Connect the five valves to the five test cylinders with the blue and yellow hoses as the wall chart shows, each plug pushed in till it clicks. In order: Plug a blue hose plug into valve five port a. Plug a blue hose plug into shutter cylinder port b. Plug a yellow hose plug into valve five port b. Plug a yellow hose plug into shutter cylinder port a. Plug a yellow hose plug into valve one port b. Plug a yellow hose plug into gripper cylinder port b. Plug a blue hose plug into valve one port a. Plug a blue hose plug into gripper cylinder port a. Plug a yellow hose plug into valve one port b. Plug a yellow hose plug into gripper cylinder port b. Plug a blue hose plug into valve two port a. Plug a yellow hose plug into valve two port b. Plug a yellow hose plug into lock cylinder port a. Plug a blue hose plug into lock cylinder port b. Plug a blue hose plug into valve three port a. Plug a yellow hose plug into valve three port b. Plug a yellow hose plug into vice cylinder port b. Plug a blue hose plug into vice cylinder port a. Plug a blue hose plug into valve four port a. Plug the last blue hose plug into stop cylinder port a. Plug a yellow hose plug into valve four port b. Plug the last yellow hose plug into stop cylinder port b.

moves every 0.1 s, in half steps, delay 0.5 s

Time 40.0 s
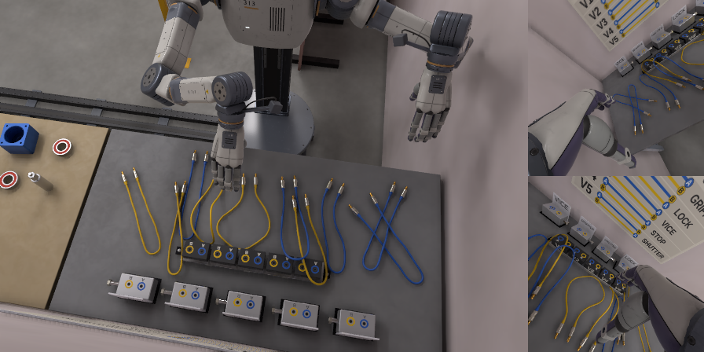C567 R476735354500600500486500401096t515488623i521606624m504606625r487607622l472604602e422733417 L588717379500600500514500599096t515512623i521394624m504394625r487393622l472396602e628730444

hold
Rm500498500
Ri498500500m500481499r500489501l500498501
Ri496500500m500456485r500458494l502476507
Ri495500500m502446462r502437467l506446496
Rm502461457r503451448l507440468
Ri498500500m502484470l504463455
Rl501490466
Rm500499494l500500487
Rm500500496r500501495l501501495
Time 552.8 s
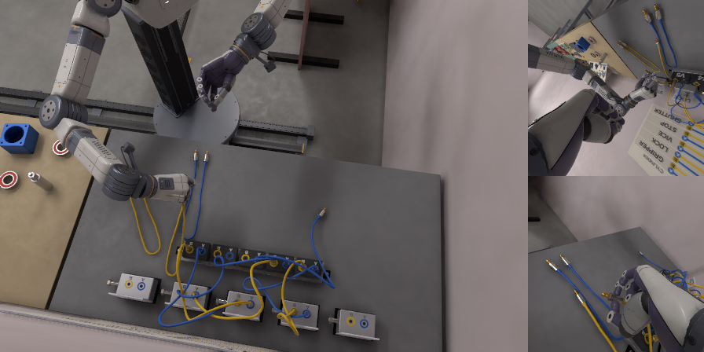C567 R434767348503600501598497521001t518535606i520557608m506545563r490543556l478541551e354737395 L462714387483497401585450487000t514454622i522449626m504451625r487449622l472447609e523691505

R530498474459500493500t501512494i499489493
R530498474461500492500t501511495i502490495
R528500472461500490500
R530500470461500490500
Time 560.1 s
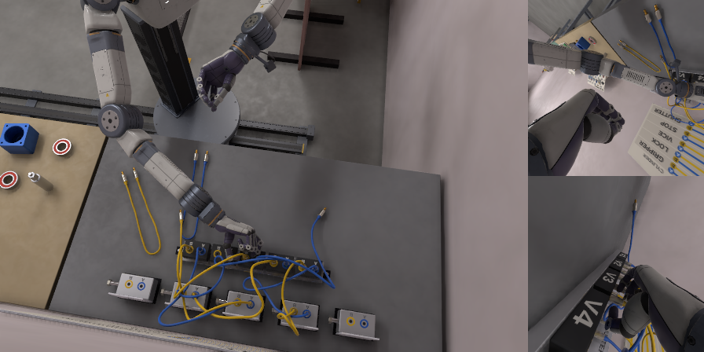C567 R480781303519537409597504522021t516522608i516573610m506544572r490540562l478540556e389747396 L463714387483497401585450487000t514454622i522449626m504451625r487449622l472447609e523691506

R462436538541500507500t499505500i500493500
R452446527541500507500t499509496i500486490
R443456522540500505500t499512489i500487487
R437468516540498505500t500513483i501489484l501499500
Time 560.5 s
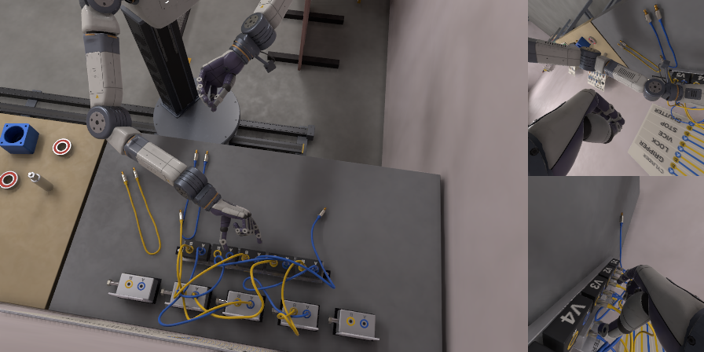C567 R477773314518546413597504522057t517498624i515597625m506544574r490540564l478540558e379751397 L462714387483497401585450487000t514454622i522449626m504451625r487449622l472447609e523691505

R435478514541498507500t501510486i501490491
R433488512541500507500t501513492i501490496
R433496512540500505500t501510497i501494499
R431506512541500507500t501510500i501495500
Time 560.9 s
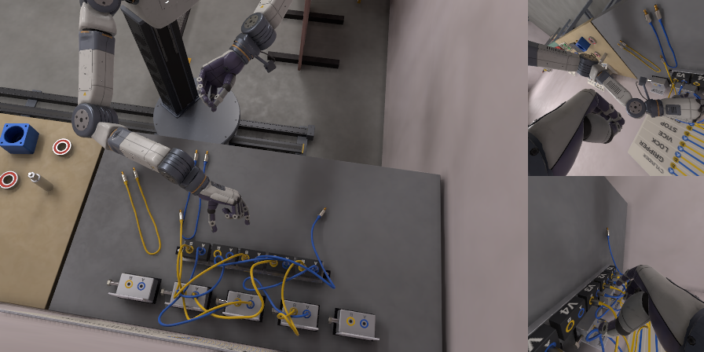C567 R469761324514568428597503522048t516503624i515588623m506544574r490540566l478540559e372743394 L462714387483497401585450487000t514454622i522449626m504451625r487449622l472447609e523691506

R433514512541500507500t501506500i501495500
R435524512541500507500t499497500i500497499m500500499
R439536510540500505500t500498500i500498500m500499500
R442554508541500507500t500501500
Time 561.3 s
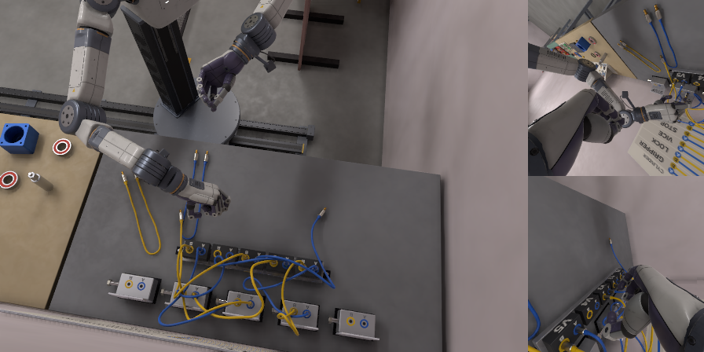C567 R456757328511585449597501523025t516518607i517573608m506544574r490540566l479539559e367738392 L462714387483497401585450487000t514454622i522449626m504451625r487449622l472447609e523691506

R448568505539500508500m500500501
R460576505534500506500t500504498i501495498m500500499r500500499
R472576504528500506500t500501500i500499500m500501500r499500500
R482572505518500505500
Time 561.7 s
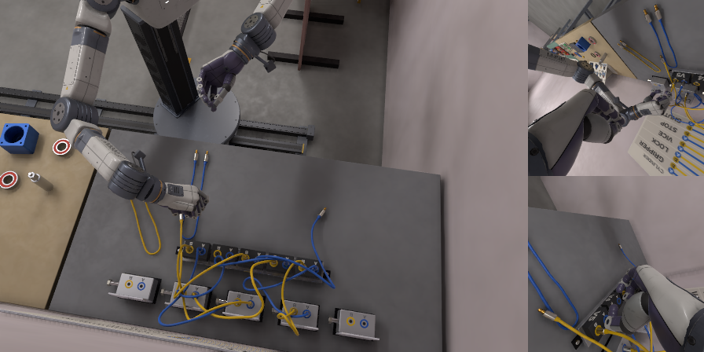C567 R442760331507597475597499523013t517527607i518567607m506544574r490540566l479539559e363735392 L462714387483497401585450487000t514454622i522449626m504451625r487449622l472447609e523691506

R490560505i499502501m500500501r500500501
R494546504502500502500
R498530502
R500518502
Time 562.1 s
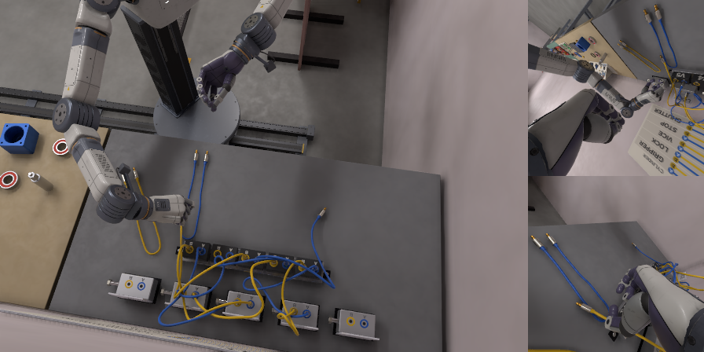C567 R431772334503600502597497522011t517528606i518565607m506543574r490540566l479539559e364736392 L462714387483497401585450487000t514454622i522449626m504451625r487449622l472447609e523691506

hold
R500500500
hold
hold
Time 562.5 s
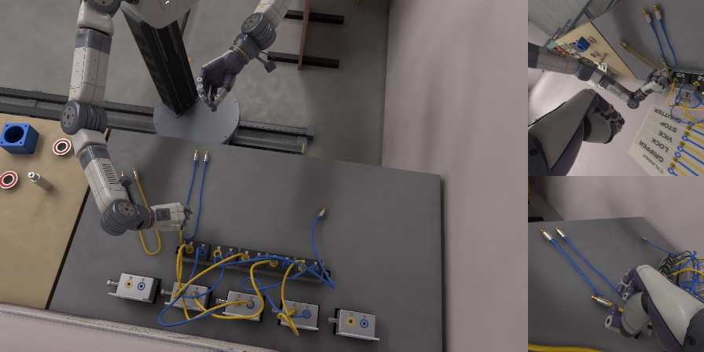C567 R428785335501599511598497522011t517528607i517565608m506544575r490540566l479539559e368740393 L462714387483497401585450487000t514454622i522449626m504451625r487449622l472447609e523691506

hold
R504514500498502498500i500501500
R506530502
R506540506
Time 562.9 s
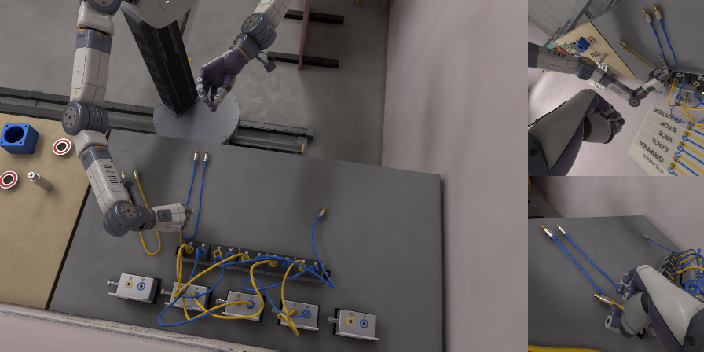C567 R428787335501599511598497522011t517528607i517565608m506543575r490540566l479539559e368741393 L462714387483497401585450487000t514454622i522449626m504451625r487449622l472447609e523691505

R504540504498502500500
R502532504
R500522502
R500512502
R500504500
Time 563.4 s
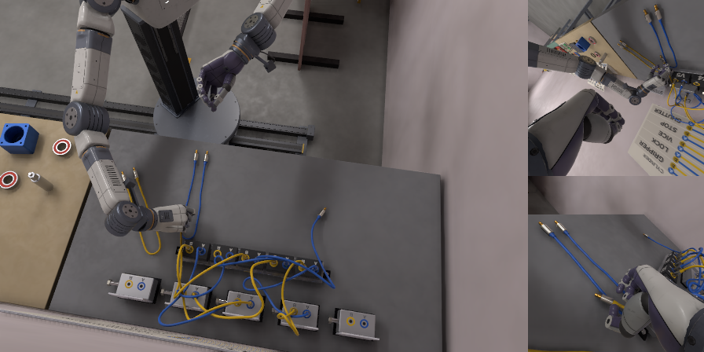C567 R429791335501600510598497521011t517528607i517566608m506543575r490540566l479539559e368742393 L462714387483497401585450487000t514454622i522449626m504451625r487449622l472447609e523691505

hold
Rt500505500i500495500
hold
R500500500i501495500
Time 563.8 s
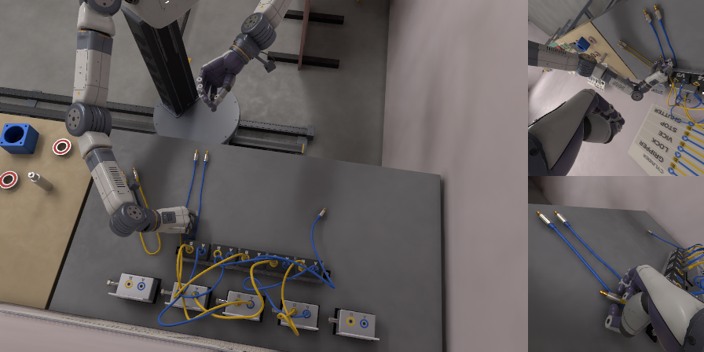C567 R429797336502600509598497520012t517528607i517566608m506543575r490540566l479539559e368744395 L462714387483497401585450487000t514454622i522449626m504451625r487449622l472447609e523691505

Ri501495500
Rt500496500i500495500
Ri500495500
Ri501494500
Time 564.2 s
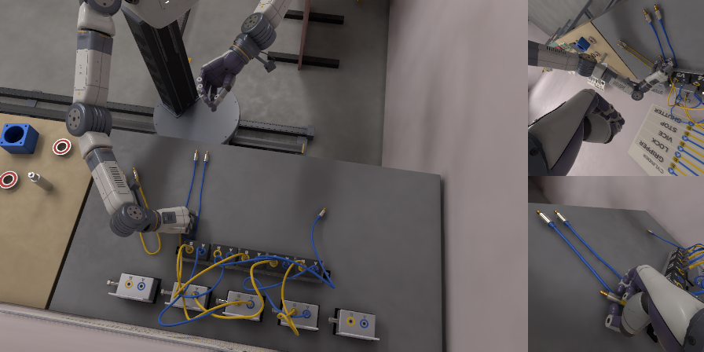C567 R429797336501600509598497520008t517531607i518564608m507543575r490540566l479539559e368745395 L462714387483497401585450487000t514454622i522449626m504451625r487449622l472447609e523691505

Ri501495500
Ri501495499
R500500500t500502499i500499499
R500496500t501508497i501494496m500500498r500500498l500501499
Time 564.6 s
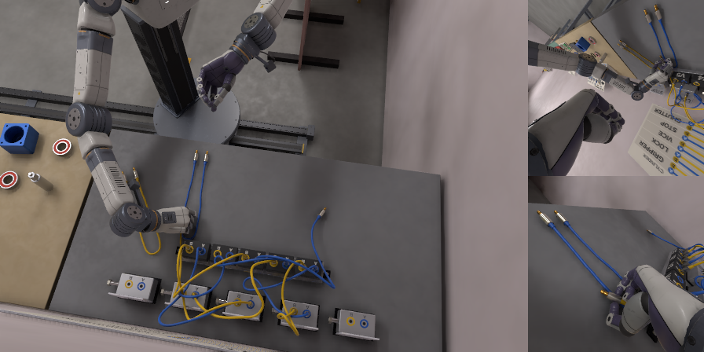C567 R429797336502600509598497520005t517530607i518558608m507543574r490540566l479539559e368745395 L462714387483497401585450487000t514454622i522449626m504451625r487449622l472447609e523691506

R500492500t501514494i502489492m500500497r500500497l500500498
R500486500t502516492i503485490m500500497r500500497l501500497
R500478500m500500497r500500497l501500497
R500474500t502514492i503484490m500500497r500500497
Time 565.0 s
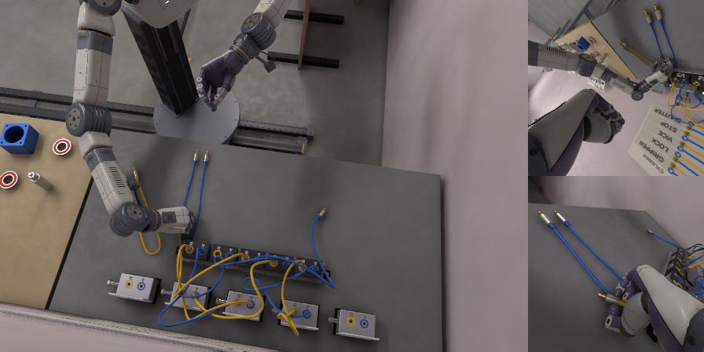C567 R429797336501600509598497520005t517528607i519553608m507543574r490540566l479539559e368745395 L462714387483497401585450487000t514454622i522449626m504451625r487449622l472447609e523691506

R500482500m500500497r500500497l500500498
Rm500500497r500500497l500500498
hold
Rt501513493i504483489m500500497r500501497l500501498
